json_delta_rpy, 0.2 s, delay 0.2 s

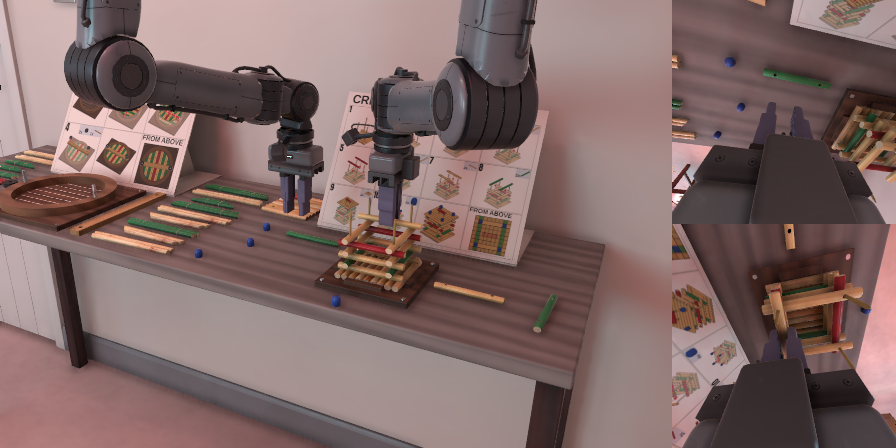R 327 -21 102, 0 0 -100, -100 -1 0, 12. L 337 177 82, 0 0 -100, 1 -100 0, 24. Base. Camera -629 -400 501, 83 42 -38, 46 -89 1

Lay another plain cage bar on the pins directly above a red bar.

{"right": {"grip": 0.25}}
